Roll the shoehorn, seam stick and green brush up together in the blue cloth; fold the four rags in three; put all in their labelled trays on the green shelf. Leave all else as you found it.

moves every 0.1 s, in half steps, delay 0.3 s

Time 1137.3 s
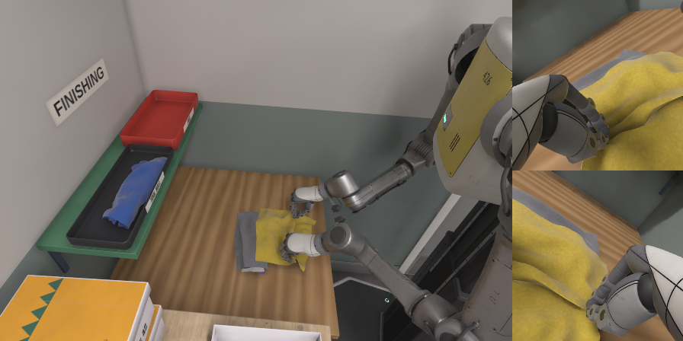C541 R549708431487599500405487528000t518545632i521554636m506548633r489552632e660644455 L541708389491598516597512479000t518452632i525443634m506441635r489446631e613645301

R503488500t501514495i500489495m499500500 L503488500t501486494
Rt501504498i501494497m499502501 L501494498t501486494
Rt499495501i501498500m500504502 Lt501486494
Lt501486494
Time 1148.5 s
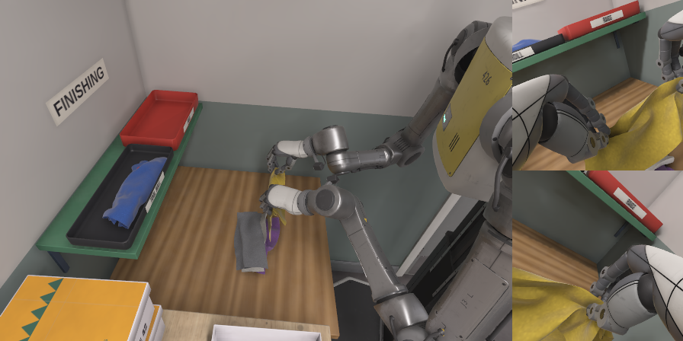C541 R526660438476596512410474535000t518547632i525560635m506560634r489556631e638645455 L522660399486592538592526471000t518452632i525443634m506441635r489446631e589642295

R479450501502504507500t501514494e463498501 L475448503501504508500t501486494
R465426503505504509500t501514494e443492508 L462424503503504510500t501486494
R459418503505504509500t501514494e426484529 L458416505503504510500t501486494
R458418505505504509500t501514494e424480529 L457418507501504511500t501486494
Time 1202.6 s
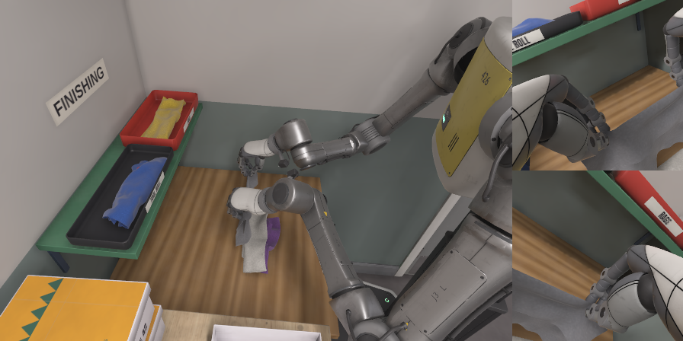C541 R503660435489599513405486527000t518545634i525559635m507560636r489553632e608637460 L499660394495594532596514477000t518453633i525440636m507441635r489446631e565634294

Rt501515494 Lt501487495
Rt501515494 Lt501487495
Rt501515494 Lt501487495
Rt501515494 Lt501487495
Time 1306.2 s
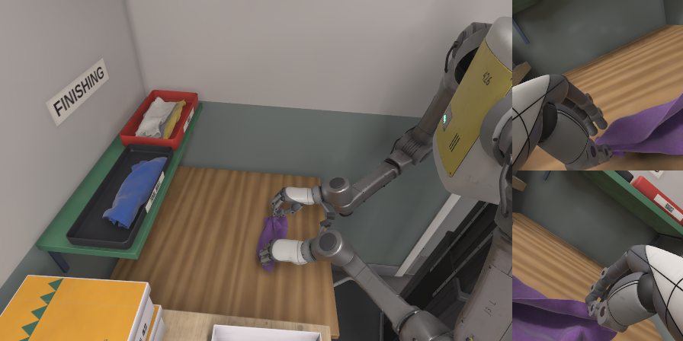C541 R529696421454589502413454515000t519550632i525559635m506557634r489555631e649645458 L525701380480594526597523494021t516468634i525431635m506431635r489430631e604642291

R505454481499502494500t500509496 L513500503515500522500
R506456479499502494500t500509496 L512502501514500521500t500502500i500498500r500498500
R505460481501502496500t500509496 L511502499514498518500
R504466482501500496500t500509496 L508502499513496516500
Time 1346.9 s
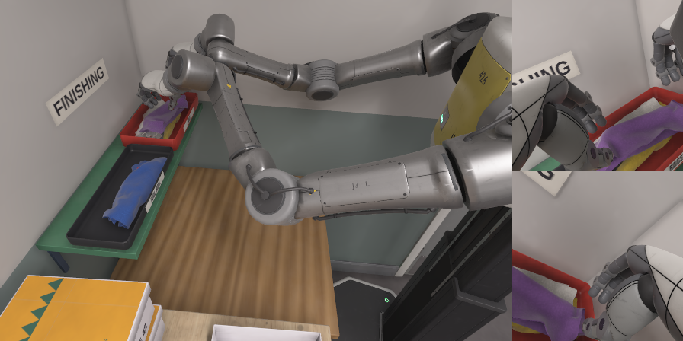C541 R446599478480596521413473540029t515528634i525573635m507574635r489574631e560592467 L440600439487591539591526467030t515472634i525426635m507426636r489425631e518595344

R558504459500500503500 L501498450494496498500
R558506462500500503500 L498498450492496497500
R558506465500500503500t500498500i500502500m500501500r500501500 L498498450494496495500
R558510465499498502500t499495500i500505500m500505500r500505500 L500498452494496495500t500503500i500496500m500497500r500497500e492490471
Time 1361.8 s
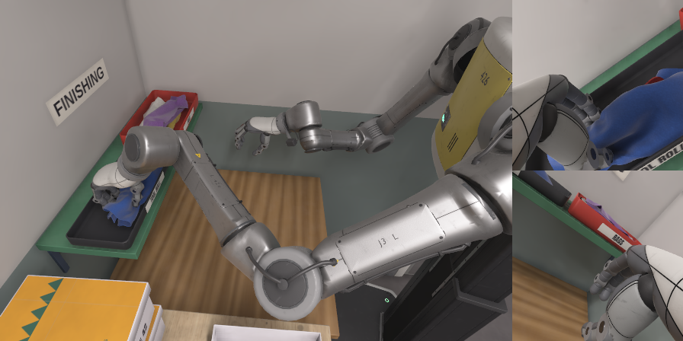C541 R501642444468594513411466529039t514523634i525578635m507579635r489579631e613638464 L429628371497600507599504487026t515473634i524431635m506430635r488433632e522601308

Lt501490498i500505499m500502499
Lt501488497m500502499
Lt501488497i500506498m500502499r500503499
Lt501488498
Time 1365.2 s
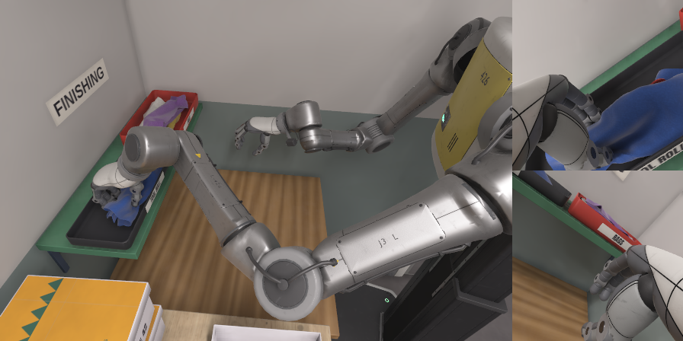C541 R501642444468594513411466529039t514523634i525578635m507579635r489579631e613638464 L429628371497600508599504487024t515471635i525431636m506432634r488432632e522602308

Lt501489498
Lt501489498
Lt501489498
Lt501489498
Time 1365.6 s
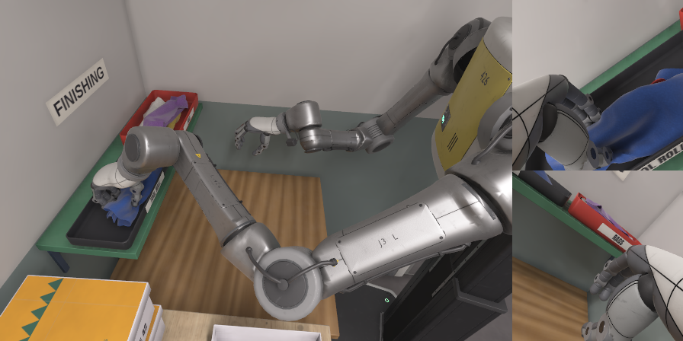C541 R501642444468594513411466529039t514523634i525578635m507579635r489579631e613638464 L429628371497600508599504487024t515471634i525431636m506432634r488432632e522602308

L502494501t501489498
L502490501t501489497
L502486501t501489497
L503484500t501489497
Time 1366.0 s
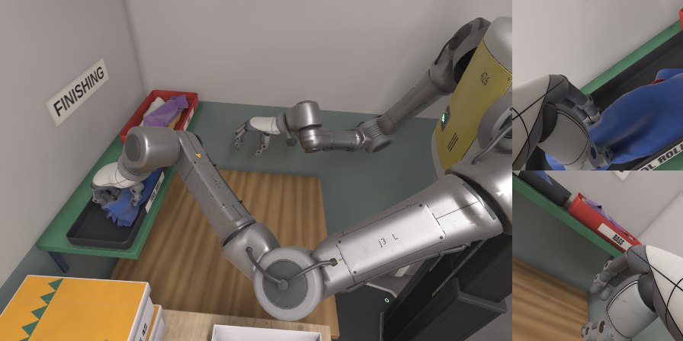C541 R501642444468594513411466529039t514523634i525578635m507579635r489579631e613638464 L429628371497600508599504487024t515471635i525431636m506432634r488432632e522602308

L503484500t501489498
L503484500t501489498
L502484501t501489498
L502484501t501489498
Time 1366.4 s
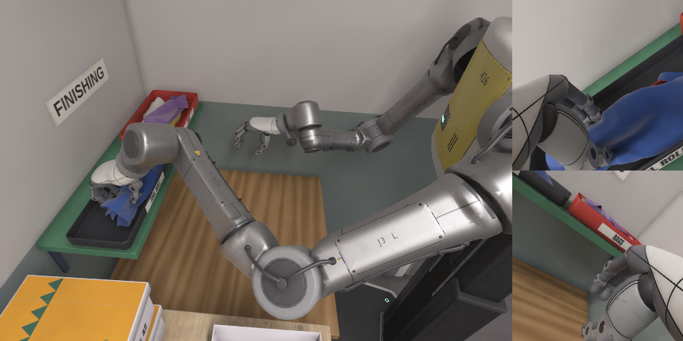C541 R501642444468594513411466529039t514523634i525578635m507579635r489579631e613638464 L428626371497600507599504487024t515471634i525431636m506432634r488432632e521601308

L502486501t501489498
L503486500t501489497
L503488500t501489497
Lt501489497
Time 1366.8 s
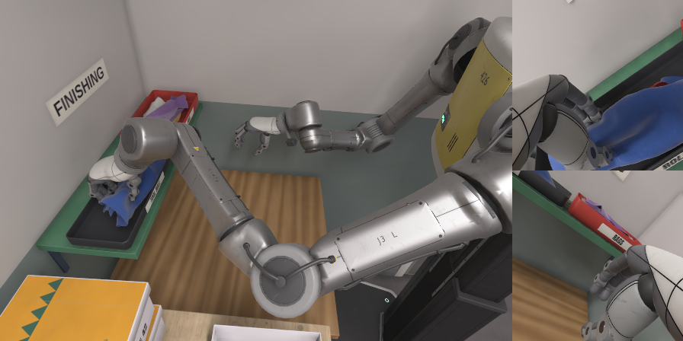C541 R501642444468594513411466529039t514523634i525578635m507579635r489579631e613638464 L428623371497600507599504487024t515471635i525431636m506432635r488432632e520600308

Lt501489498
Lt501489498
Lt501489498
Lt501489498
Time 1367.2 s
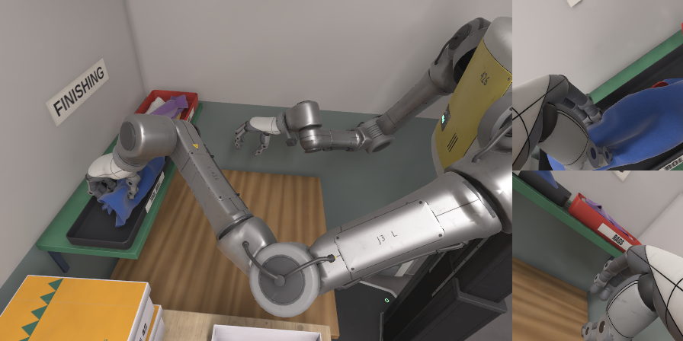C541 R501642444468594513411466529039t514523634i525578635m507579635r489579631e613638464 L428622371497600507599504487024t515471634i525431636m506432635r488432632e520599308

Lt501489498
Lt501489497
Lt501489497m500502500
Lt501489497
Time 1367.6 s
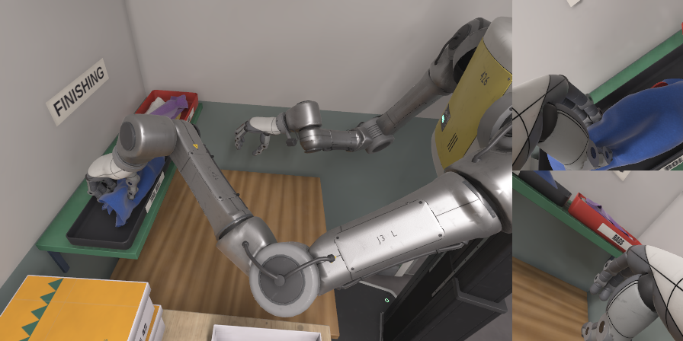C541 R501642444468594513411466529039t514523634i525578635m507579635r489579631e613638464 L428622371497600507599504487024t515471635i525431636m506432635r488432632e520599308

Lt501489498
Lt501489498
hold
Lt501489497
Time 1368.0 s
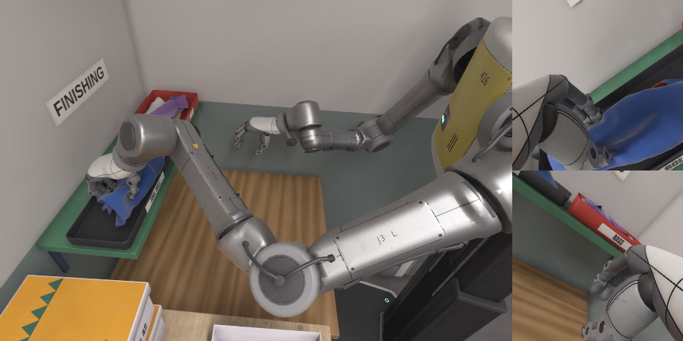C541 R501642444468594513411466529039t514523634i525578635m507579635r489579631e613638464 L428622371497600507599504487024t515471634i525431636m507432635r488432632e520599308

Lt501488497
Lt501489497
Lt501489498
Lt501489498
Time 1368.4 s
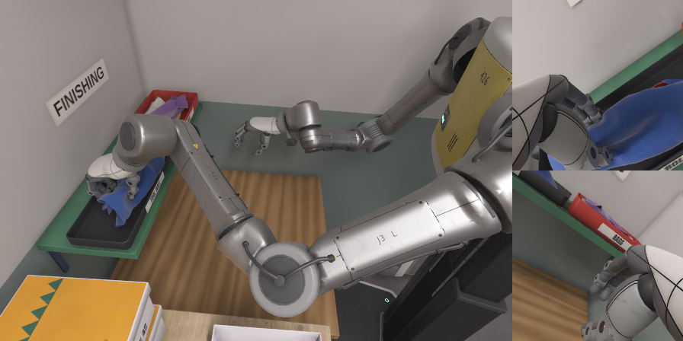C541 R501642444468594513411466529039t514523634i525578635m507579635r489579631e613638464 L428622371497600507599504487024t515471634i525431636m507432635r488432632e520599308

Lt501489498
Lt501488497
Lt501488497
Lt501489497
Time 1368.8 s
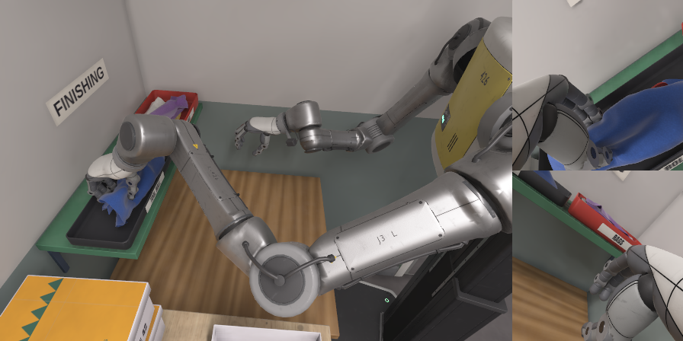C541 R501642444468594513411466529039t514523634i525578635m507579635r489579631e613638464 L428622371497600507599504487024t515471634i525431636m507432635r488432632e520599308

Lt501489497
Lt501489498
Lt501489498
Lt501489498
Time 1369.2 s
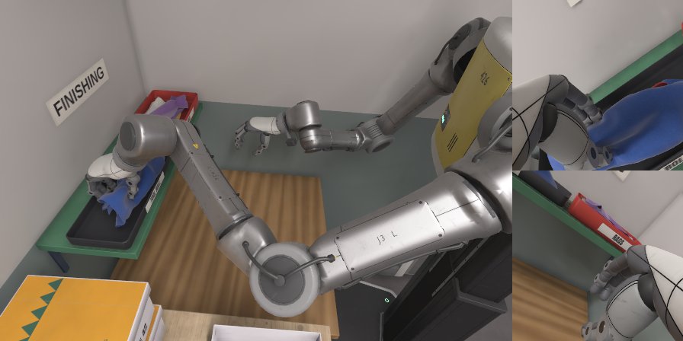C541 R501642444468594513411466529039t514523634i525578635m507579635r489579631e613638464 L428622371497600507599504487024t515471634i525431636m507432635r488432632e520599308

Lt501488497
Lt501488497
Lt501489497
Lt501489497
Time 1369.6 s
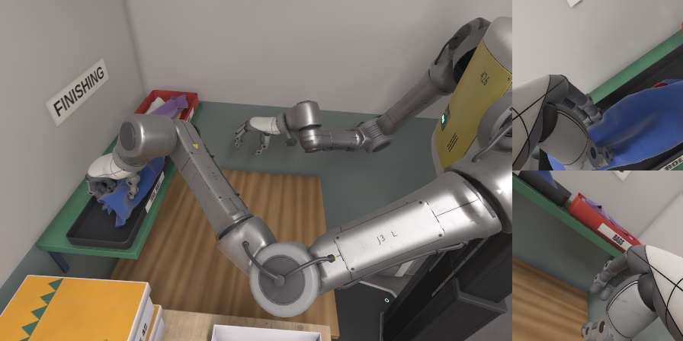C541 R501642444468594513411466529039t514523634i525578635m507579635r489579631e613638464 L428622371497600507599504487024t515471634i525431636m507432635r488432632e520599308

Lt501489498
Lt501489498
Lt501489498
hold
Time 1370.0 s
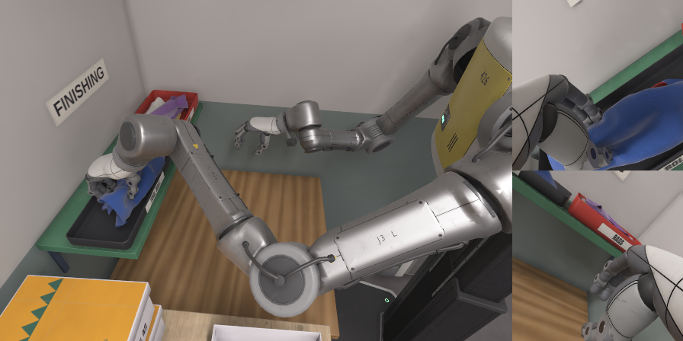C541 R501642444468594513411466529039t514523634i525578635m507579635r489579631e613638464 L428622371497600507599504487024t515471634i525431636m507432635r488432632e520599308

Lt501489497
Lt501488497
Lt501489497
Lt501489498
Lt501489498
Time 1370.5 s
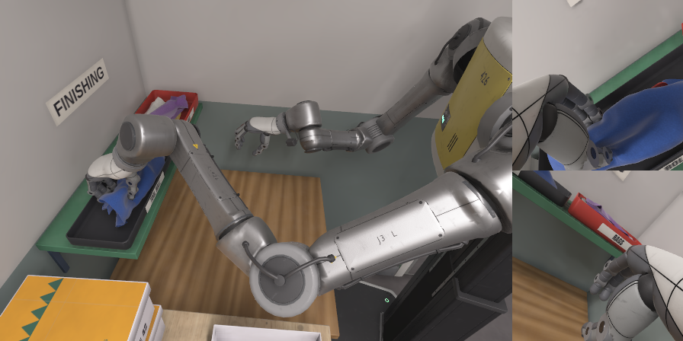C541 R501642444468594513411466529039t514523634i525578635m507579635r489579631e613638464 L428622371497600507599504487024t515471634i525431636m507432635r488432632e520599308

Lt501489498
hold
Lt501488497
Lt501488497
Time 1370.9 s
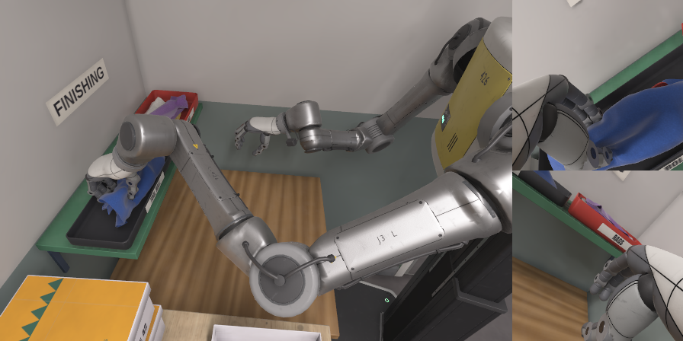C541 R501642444468594513411466529039t514523634i525578635m507579635r489579631e613638464 L428622371497600507599504487024t515471634i525431636m507432635r488432632e520599308

Lt501489497
Lt501489498
Lt501489498
Lt501489498
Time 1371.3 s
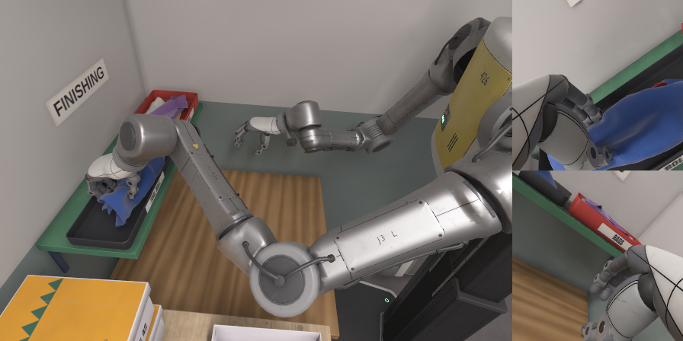C541 R501642444468594513411466529039t514523634i525578635m507579635r489579631e613638464 L428622371497600507599504487023t515471634i525431636m507432635r488432632e520599308

Lt501488497
L504496501t501488497
L504484501500500503500t501489497
L502468501501498508500t501489498
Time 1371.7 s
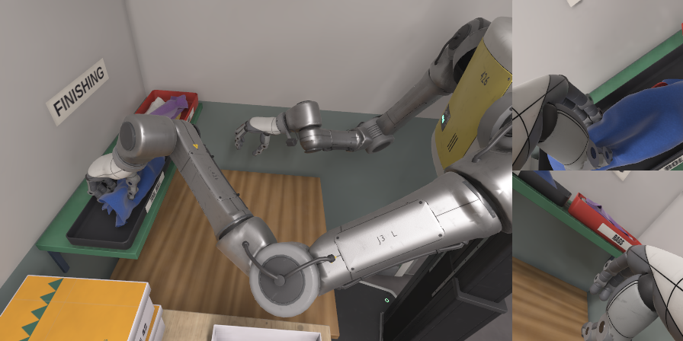C541 R501642444468594513411466529039t514523634i525578635m507579635r489579631e613638464 L428622371497600507599504487024t515471634i525431636m507432635r488432632e520599308

L502460501501498511500t501489498
L503460502500500513500t501489498
L505462504500500513500t501489497
L505464504502498514500t501489497
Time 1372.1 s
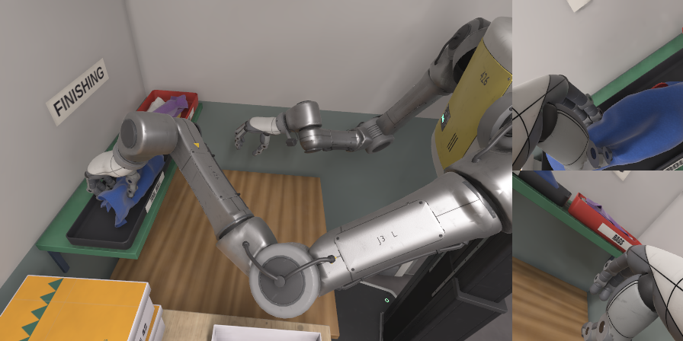C541 R501642444469594513411466529039t514523634i525578635m507579635r489579631e613638464 L428620371495600508599506487024t515471634i525431636m507432635r488432632e520599308

L509466505503498515500t501489497
L516468505502500517500t501489498
L524468509504500518500t501489498
L531468509504500518500t501489498
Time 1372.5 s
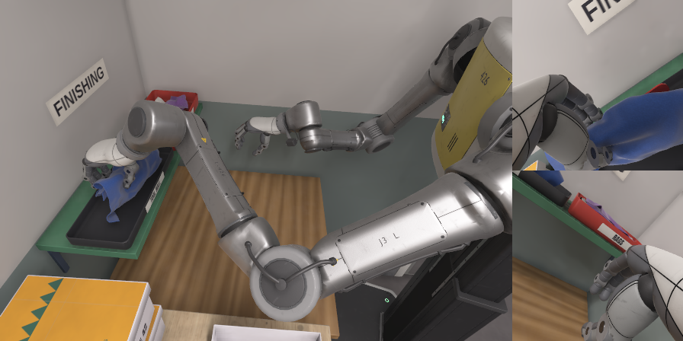C541 R501642444468594513411466529039t514523634i525578635m507579635r489579631e613638464 L428612371486599508598515488023t515471634i525431636m507432635r488432632e520599307

L535472510504500518500t501489497
L539474513504500518500t501489497e514516488
L528482509501500511500t501489497
L513490506501500506500t501489498
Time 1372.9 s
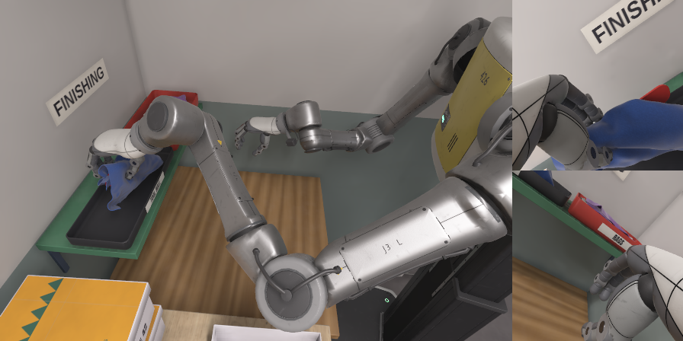C541 R501642444469594513411466529039t514523634i525578635m507579635r489579631e613638464 L430606373474596510595528489023t515471634i525431636m507432635r488432632e523602304

Lt501488498
Lt501488498
L503498500t501488497
Lt501488497i499506498
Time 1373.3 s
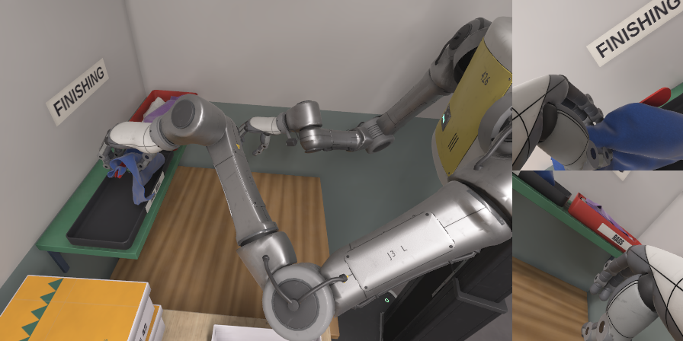C541 R501642444468594513411466529039t514523634i525578635m507579635r489579631e613638464 L436601374463592511592538489024t515471634i525431636m507432635r488432632e525604302

Lt501488497
L504498498t501488497
Lt501487497
Lt501487497
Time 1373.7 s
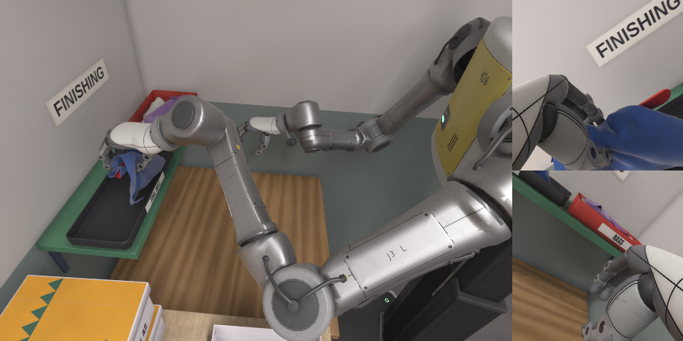C541 R501642444468594513411466529039t514523634i525578635m507579635r489579631e613638464 L436601374463592512592538489024t515472635i525432636m507432635r488432632e525604302

Lt501487497
Lt501487497
Lt501487497
Lt501487497
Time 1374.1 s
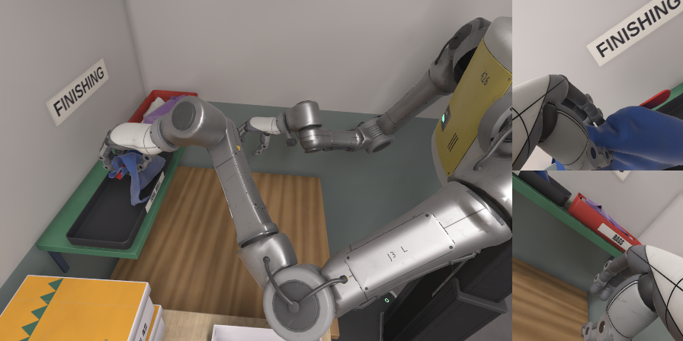C541 R501642444468594513411466529039t514523634i525578635m507579635r489579631e613638464 L436602374463592512592538489024t515472635i524432635m507432635r488432632e525604302

Lt501487497
Lt501487497
Lt501487497
Lt501487497
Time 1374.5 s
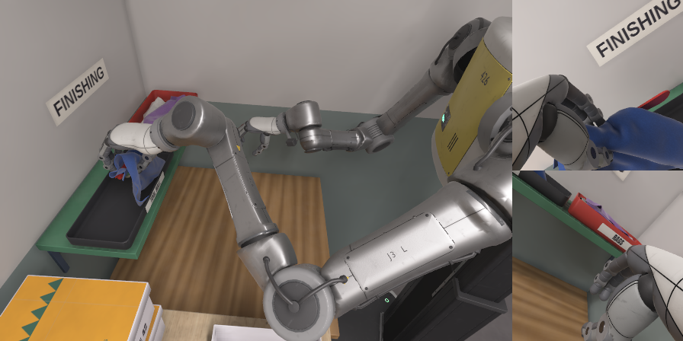C541 R501642444468594513411466529039t514523634i525578635m507579635r489579631e613638464 L436601374463592512592538489024t515472635i524432635m507432635r488433632e525604302

Lt501487497
Lt501487497
Lt501487497
Lt501487497
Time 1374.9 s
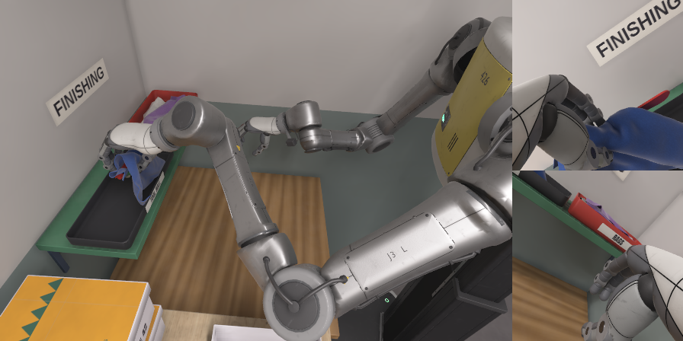C541 R501642444468594513411466529039t514523634i525578635m507579635r489579631e613638464 L436601374463592512592538489024t515472635i524432635m507432635r488433632e525604302

Lt501487497
Lt501487497
Lt501487497
Lt501487497
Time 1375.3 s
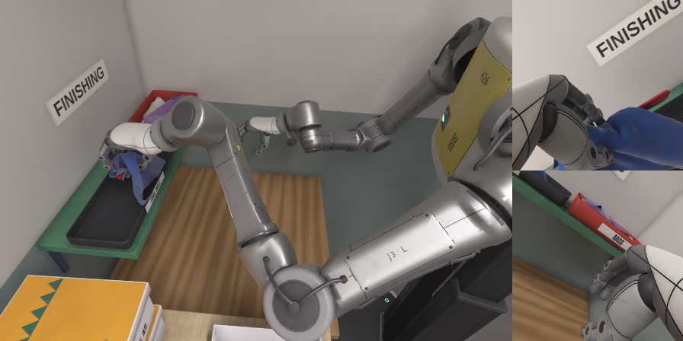C541 R501642444468594513411466529039t514523634i525578635m507579635r489579631e613638464 L436601374463592512592538489024t515472635i524432635m507432635r488433632e525604302

Lt501487497
Lt501487497
Lt501487497
Lt501487497
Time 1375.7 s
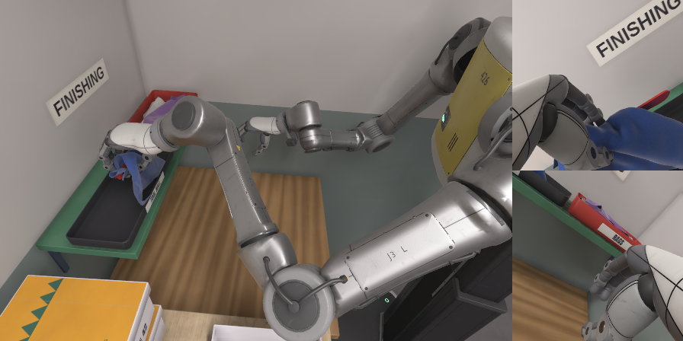C541 R501642444468594513411466529039t514523634i525578635m507579635r489579631e613638464 L436601374463592512592538489024t515472635i524432635m507432635r488433632e525604302

Lt501487497
Lt501487497
Lt501487497
Lt501487497
Lt501487497
Lt501487497
Lt501487497
Lt501487497
Lt501487497
Lt501487497
Lt501487497
Lt501487497
Lt501487497
Lt501487497
Lt501487497
Lt501487497
Lt501487497
Lt501487497
Lt501487497
Lt501487497
Lt501487497
Lt501487497
Lt501487497
Lt501487497
Lt501487497
Lt501487497
Lt501487497
Lt501487497
Lt501487497
Lt501487497
Lt501487497
Lt501487497
Lt501487497
Lt501487497
Lt501487497
Lt501487497
Lt501487497
Lt501487497
Lt501487497
Lt501487497
Lt501487497
Lt501487497
Lt501487497
Lt501487497
Lt501487497
Lt501487497
Lt501487497
Lt501487497
Lt501487497
Lt501487497
Lt501487497
Lt501487497
Lt501487497
Lt501487497
Lt501487497
Lt501487497
Lt501487497
Lt501487497
Lt501487497
Lt501487497
Lt501487497
Lt501487497
Lt501487497
Lt501487497
Lt501487497
Lt501487497
Lt501487497
Lt501487497
Lt501487497
Lt501487497
L512496504499500502500t501487497
L522494507499500504500t501487497
L531492509501500506500t501487497
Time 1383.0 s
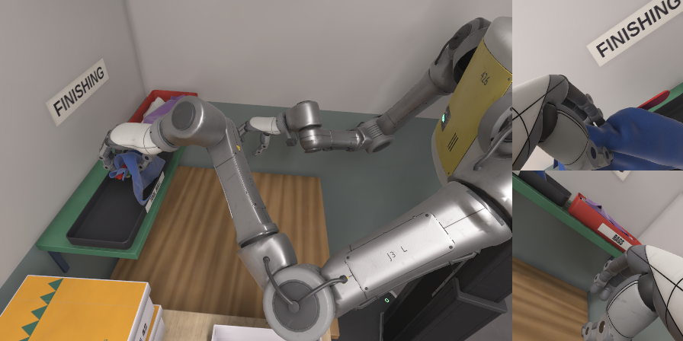C541 R501642444468594513411466529039t514523634i525578635m507579635r489579631e613638464 L436601374463592512592538489024t515472635i524432635m507432635r488433632e525604302

L534492512501500506500t501488497
L534492512501500506500t501488497
L533492510501500506500t501488497
L524494509t501488497
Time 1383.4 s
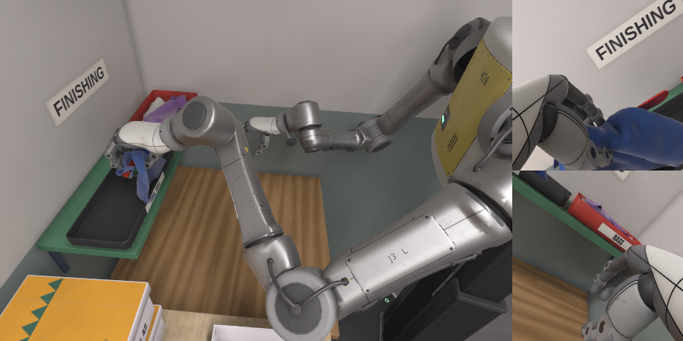C541 R501642444469594513411466529039t514523634i525578635m507579635r489579631e613638464 L440601375460591511591541489023t515471635i524432635m507432635r488433632e527606301

L512496504t501488497
Lt501488497
Lt501488497
L504498501500500500500t501488497
